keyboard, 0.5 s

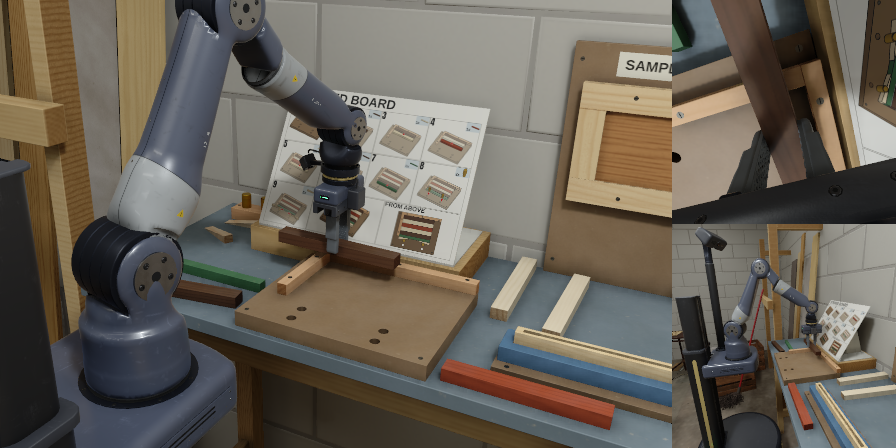R 13 513 1177, -1 100 1, 47 0 88, 29. Base. Camera 601, 1 38 93, 100 -2 0

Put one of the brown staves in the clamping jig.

> d75 r1 s42 q1 x29
